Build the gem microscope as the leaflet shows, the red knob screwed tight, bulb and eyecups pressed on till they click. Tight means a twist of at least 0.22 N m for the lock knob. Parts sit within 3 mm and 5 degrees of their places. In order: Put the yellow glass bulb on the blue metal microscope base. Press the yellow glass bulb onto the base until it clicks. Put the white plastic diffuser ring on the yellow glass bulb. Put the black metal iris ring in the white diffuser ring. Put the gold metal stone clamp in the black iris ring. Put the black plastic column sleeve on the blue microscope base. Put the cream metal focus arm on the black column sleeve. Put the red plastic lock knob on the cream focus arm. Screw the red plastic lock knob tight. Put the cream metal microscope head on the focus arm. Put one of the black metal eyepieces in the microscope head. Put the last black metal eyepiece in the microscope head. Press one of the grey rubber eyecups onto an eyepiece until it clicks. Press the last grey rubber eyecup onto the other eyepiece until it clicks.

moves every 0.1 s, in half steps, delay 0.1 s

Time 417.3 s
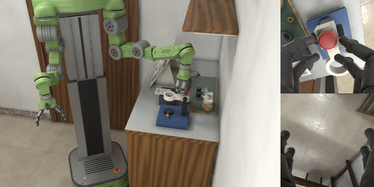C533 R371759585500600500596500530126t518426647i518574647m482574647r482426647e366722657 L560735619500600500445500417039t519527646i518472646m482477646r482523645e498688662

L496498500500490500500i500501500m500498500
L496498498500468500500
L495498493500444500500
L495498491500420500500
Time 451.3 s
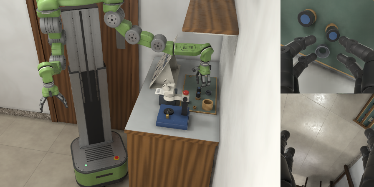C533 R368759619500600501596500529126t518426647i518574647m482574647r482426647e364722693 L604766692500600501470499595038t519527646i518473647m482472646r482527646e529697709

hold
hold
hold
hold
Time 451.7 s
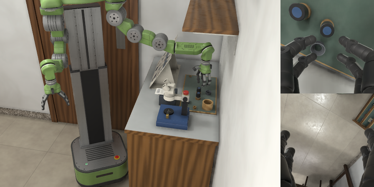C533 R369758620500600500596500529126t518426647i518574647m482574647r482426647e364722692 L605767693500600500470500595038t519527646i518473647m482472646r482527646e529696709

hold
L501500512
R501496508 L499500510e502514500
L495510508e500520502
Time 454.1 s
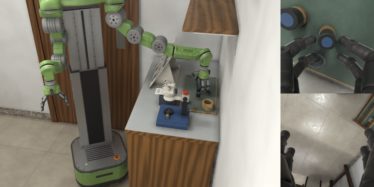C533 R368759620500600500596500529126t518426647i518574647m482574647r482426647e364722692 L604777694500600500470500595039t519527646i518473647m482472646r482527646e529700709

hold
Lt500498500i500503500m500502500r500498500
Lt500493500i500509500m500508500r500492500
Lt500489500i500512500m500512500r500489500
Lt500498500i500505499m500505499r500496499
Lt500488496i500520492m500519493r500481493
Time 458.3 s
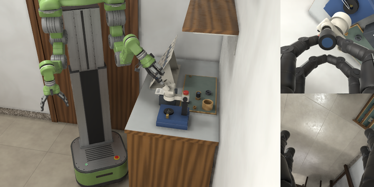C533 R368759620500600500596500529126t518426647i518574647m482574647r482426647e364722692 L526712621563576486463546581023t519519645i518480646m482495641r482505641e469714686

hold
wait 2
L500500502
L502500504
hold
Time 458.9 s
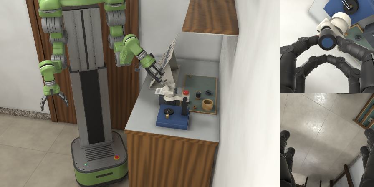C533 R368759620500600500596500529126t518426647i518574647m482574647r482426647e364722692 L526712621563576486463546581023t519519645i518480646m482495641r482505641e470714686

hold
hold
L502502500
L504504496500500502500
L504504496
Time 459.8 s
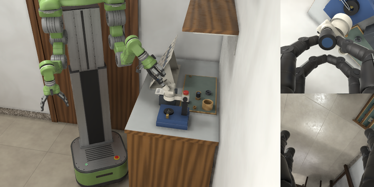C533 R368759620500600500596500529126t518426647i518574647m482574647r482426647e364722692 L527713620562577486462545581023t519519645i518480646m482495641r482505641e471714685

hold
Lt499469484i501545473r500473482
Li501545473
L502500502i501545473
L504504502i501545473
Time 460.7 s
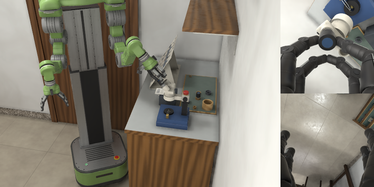C533 R368759620500600500596500529126t518426647i518574647m482574647r482426647e364722692 L529715620562577486462545581023t518519645i518480646m482495641r482505641e471715685

hold
hold
L502500502
L504504502
L506508501
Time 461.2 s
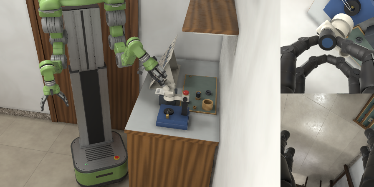C533 R368759620500600500596500529126t518426647i518574647m482574647r482426647e364722692 L529716620562577486462545581023t518519645i518480646m482495641r482505641e471716685

L508508501
L506506501
hold
L500500502
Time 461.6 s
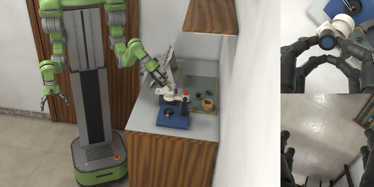C533 R368759620500600500596500529126t518426647i518574647m482574647r482426647e364722692 L531718619562577486462545581023t518519645i518480646m482495641r482505641e472717685

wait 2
Lt500476489i500536482m500521487r500479487
Lt500491497i500513496m500508496r500492496
Lt500501500i500500501m500500501r500500501
Lt500501500i500499500m500499500r500501500
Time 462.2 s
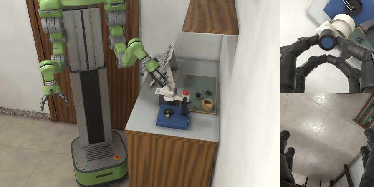C533 R368759620500600500596500529126t518426647i518574647m482574647r482426647e364722692 L531718619562577486462545581024t518519645i518480646m482495641r482505641e472717685

Lt500502500i500499500m500499500r500501500
Li500498499m500498499r500502499
Lt500502499i500498499
Lt500502500m500498500r500502500
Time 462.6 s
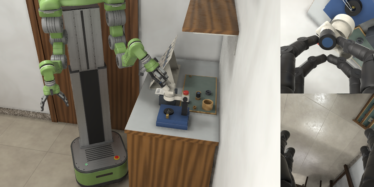C533 R368759620500600500596500529126t518426647i518574647m482574647r482426647e364722692 L531718619562577486462545581029t518522646i518478647m482492642r482507642e472717685

Li500499500
Lm500491503r500509503
Lt500500501m500488504r500512504
Lm500488504r500512504
Lm500492502r500509502
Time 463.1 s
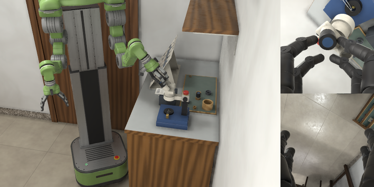C533 R368759620500600500596500529126t518426647i518574647m482574647r482426647e364722692 L531718619562577486462545581032t518524646i518476646m482485644r482515644e472717685

Lm500495501r500505501
Li500499500r500503501
L498498504t500503500i500497500m500495501r500504501
L489488505r500504500
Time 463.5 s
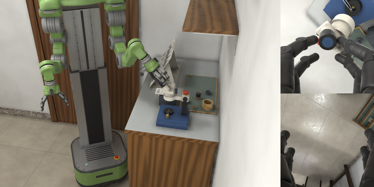C533 R368759620500600500596500529126t518426647i518574647m482574647r482426647e364722692 L531718619562577486462545581033t518524647i518476646m482477646r482523646e472717685

L485476511502500500500i500497500
L497466536506504503500r500502500
L516466564509510507500
L545490579513516509500
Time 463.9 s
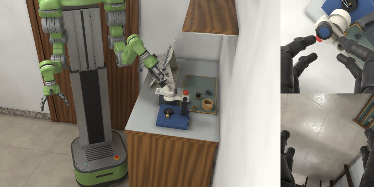C533 R368759619500600500596500529126t518426647i518574647m482574647r482426647e364722692 L530712624561578487464542583039t518527647i518473646m482473647r482527646e471715686

L571518581519520514500
L585540576523524516500
L588550567522528518500
L587556558522530518500
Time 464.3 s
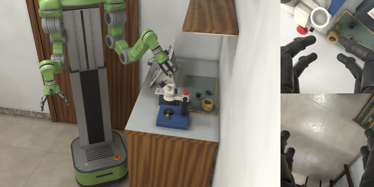C533 R368759620500600500596500529126t518426647i518574647m482574647r482426647e364722692 L545718641550586489475526593039t518527647i518472646m482473647r482527647e478714694

L585560556522534520500e549492517
Re500500500 L583564554520536522500e553486515
L583564554518536522500
L582566552516536520500
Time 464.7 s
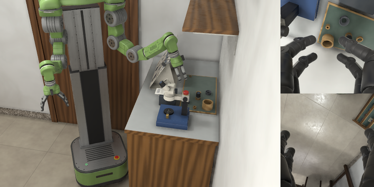C533 R368759620500600500596500529126t518426647i518574647m482574647r482426647e364722692 L564732653532595493498508600039t518527647i518472646m482473647r482527647e490712698

L582568548514536519500
L582570548512536521500
L580572546510536519500
L576570545508532517500
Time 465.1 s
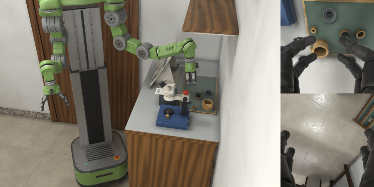C533 R368759620500600500596500529126t518426647i518574647m482574647r482426647e364722692 L582748663513599497525499597039t518527647i518472646m482473647r482527647e505708699

L572568545507526515500
L561558540503520510500
L545546532501516506500
L528530521502510502500
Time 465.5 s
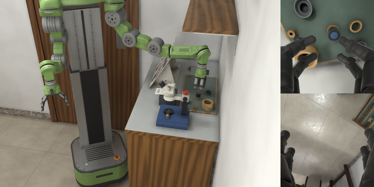C533 R369759620500600500596500529126t518426647i518574647m482574647r482426647e364722692 L597763672501600500543500590039t518527647i518472646m482473647r482527647e522699699

L515516511500504498500
L504506504
hold
hold
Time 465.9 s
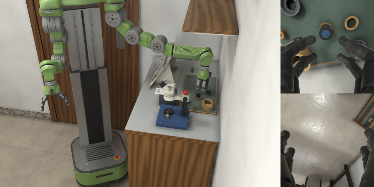C533 R368759620500600500596500529126t518426647i518574647m482574647r482426647e364722692 L600767675500600500546500589039t518527647i518472646m482473647r482527647e527695700

hold
L498498502500502500500
hold
L498504502
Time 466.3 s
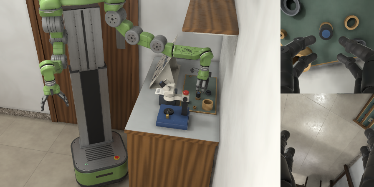C533 R368759620500600500596500529126t518426647i518574647m482574647r482426647e364722692 L600767675500600500547500588039t518527647i518472646m482473647r482527647e527696700

L496516500
L494530499
L494538499500500500500
L496534500
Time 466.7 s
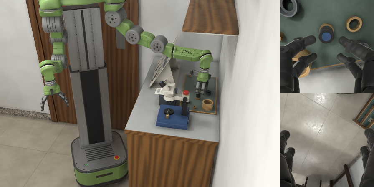C533 R368759620500600500596500529126t518426647i518574647m482574647r482426647e364722692 L600772674500600500547500588039t518527647i518472646m482473647r482527647e528696700

L498524502
L498512502
hold
hold
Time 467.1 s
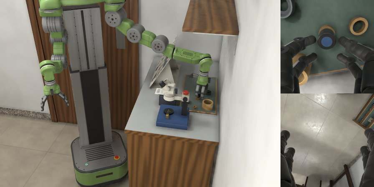C533 R368759620500600500596500529126t518426647i518574647m482574647r482426647e364722692 L600777674500600500547500588039t518527647i518472646m482473647r482527647e529695699

hold
L496498502
hold
L494498501
hold
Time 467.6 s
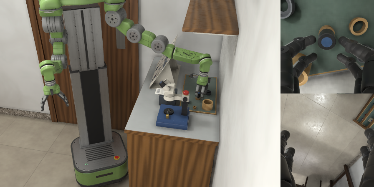C533 R368759620500600500596500529126t518426647i518574647m482574647r482426647e364722692 L600777674500600500547500588039t518527647i518472646m482473647r482527647e529695699

hold
hold
hold
Lt500497500i500502500m500503500r500497500
Lt500492500i500508500m500509500r500492500
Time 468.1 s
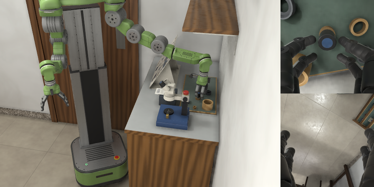C533 R368759620500600500596500529126t518426647i518574647m482574647r482426647e364722692 L600777674500600500547500588039t518527647i518472646m482473647r482527647e528696699

Lt500489500i500511500m500511500r500489500
Lt500495500i500510500m500506500r500495500
Lt501500500i500499500m500505500r500495500
Lt500492497i500510497m500509497r500492497
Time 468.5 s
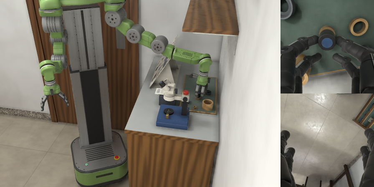C533 R368759620500600500596500529126t518426647i518574647m482574647r482426647e364722692 L600777674500600500547500588027t518521647i518478647m482482647r482519647e528696699

Lt500479491i500526488m500525488r500475489
Lt500469485i500541478m500537477r500464478
Lt500470484i500543475m500531479r500469480
Lt500471485i500542476m500525484r500475484
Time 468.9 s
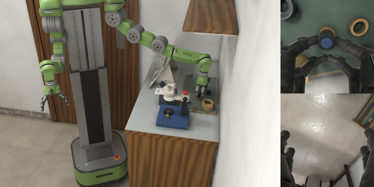C533 R368759620500600500596500529126t518426647i518574647m482574647r482426647e364722692 L600777674500600500547500588023t518518646i518479646m482496641r482506641e528696699

Lt500473487i500539479m500523487r500477487
Lt500475488i500538481m500521488r500478488
Li500537481r500479488
L498494502t500476489i500536483m500519489r500481489
L498482502t500477490i500534484m500518490r500482490
L494466499t500478490
L482440498498496496500i500533485m500517491r500483491
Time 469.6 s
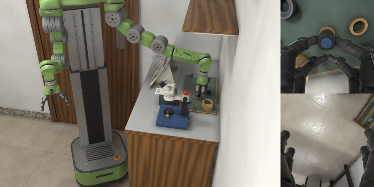C533 R368759620500600500596500529126t518426647i518574647m482574647r482426647e364722692 L600776674500600500547500588023t518518646i518479646m482496642r482506642e528696699

L464418495497490492500t500479491
L443408489497484488500i500532485m500516491r500484491
L429406485495480486500
L421408483494478483500
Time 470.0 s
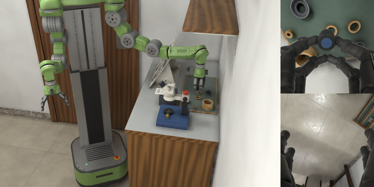C533 R368759620500600500596500529126t518426647i518574647m482574647r482426647e364722692 L591757672509600498538498592024t518518646i518479646m482495642r482506642e512707702

L420412478492474481500i500531486m500515492r500485492
L416416476490472479500t500480492
L414420476490472479500
L414422474488472481500
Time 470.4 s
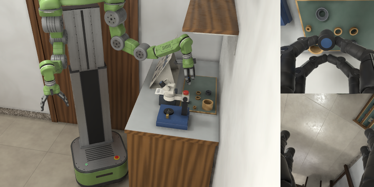C533 R368759620500600500596500529126t518426647i518574647m482574647r482426647e364722692 L576740668524597494522500598024t518518646i518479646m482495642r482506642e499711703

L412422470486472481500
L409426465484472478500i500529487m500514493r500486493
L409432463482472478500
L408440455482474480500t501481492i500528488m500513493r500487494
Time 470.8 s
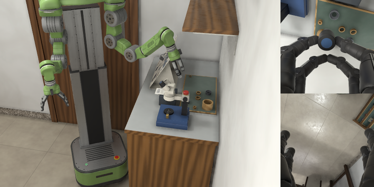C533 R368759620500600500596500529126t518426647i518574647m482574647r482426647e364722692 L558723661542590491502509600024t518518647i518479646m482495642r482506642e484714704

L409446447482476482500m500512494r500488494
L413460438483480484500t500482493i500527489
L422474428485484487500
L442490428487488491500
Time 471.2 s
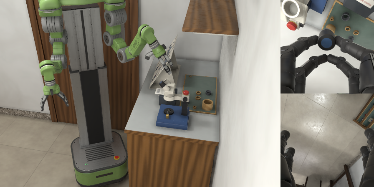C533 R368759620500600500596500529126t518426647i518574647m482574647r482426647e364722692 L537711648558581487486525596024t518518647i518479646m482495642r482506642e472716700

L464500436491492493500
L480504456494494495500t500482493i500526489m500511494r500489494
L490504475496498498500t500483493
L497502490m500510495r500489495
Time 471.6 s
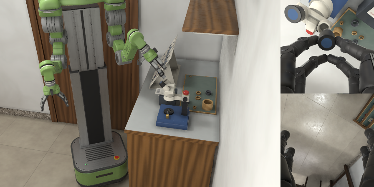C533 R368759619500600500596500529126t518426647i518574647m482574647r482426647e364722692 L530711636562577487481531593024t518519647i518479646m482495642r482506642e470716695

hold
Lm500511494
hold
hold
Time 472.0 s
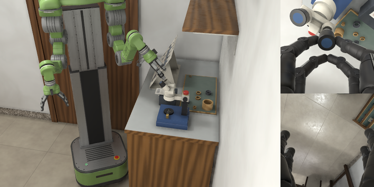C533 R368759620500600500596500529126t518426647i518574647m482574647r482426647e364722692 L530711635563577486481532593024t518519647i518479646m482495642r482506643e470717694

hold
hold
L502498504
L502498504
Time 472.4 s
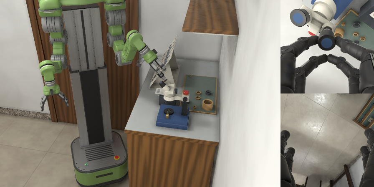C533 R368759620500600500596500529126t518426647i518574647m482574647r482426647e364722692 L530711634563577486482532593024t518519647i518479646m482495642r482506643e470717694

hold
hold
L502504500
L504508500
L504508502
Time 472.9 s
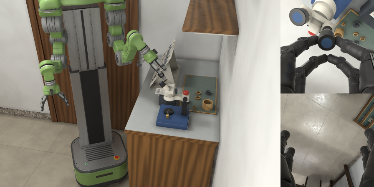C533 R368759620500600500596500529126t518426647i518574647m482574647r482426647e364722692 L530711635563577486482532593024t518519647i518479646m482495642r482506643e470717694

L502506502500498502500
hold
L500500502500500500500
hold
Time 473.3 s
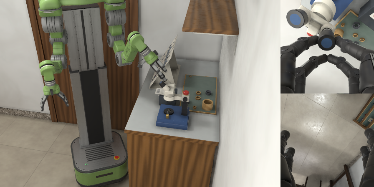C533 R368759620500600500596500529126t518426647i518574647m482574647r482426647e364722692 L531713634562577486480532593024t518519647i518479646m482495642r482506643e470718694

hold
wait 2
L502500502
L504502502502500500500
L504506500
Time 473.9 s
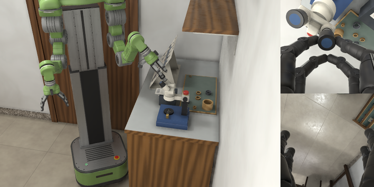C533 R368759620500600500596500529126t518426647i518574647m482574647r482426647e364722692 L531713634562577486481532593024t518519647i518479646m482495642r482506643e471718694

L506506501
L506506501
hold
hold
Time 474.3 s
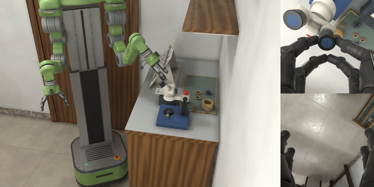C533 R368759620500600500596500529126t518426647i518574647m482574647r482426647e364722692 L533715634562577487481531593024t518519647i518479646m482495642r482506643e471719694

Le495490512
Le495490512
hold
hold
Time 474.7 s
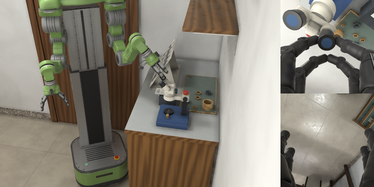C533 R368759620500600500596500529126t518426647i518574647m482574647r482426647e364722692 L533715634562577487481531593024t518519647i518479646m482495642r482506643e471718695

hold
L502502502
L504504502
L506506501
L508508501
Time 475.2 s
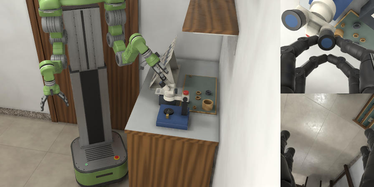C533 R368759620500600500596500529126t518426647i518574647m482574647r482426647e364722692 L533716634562577487481531593024t518519647i518479646m482495642r482506643e471718695

L506506503
L502502502
hold
hold
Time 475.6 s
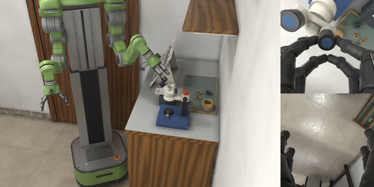C533 R368759620500600500596500529126t518426647i518574647m482574647r482426647e364722692 L534717634562577487481531593024t518519647i518479646m482495642r482506643e471719695

L500500502t500487495i500520493m500508496r500492496
Lt500495499i500507498m500503499r500497499
Lt500501500i500499500m500499500r500501500
Lt500501500i500499500m500499500r500501500
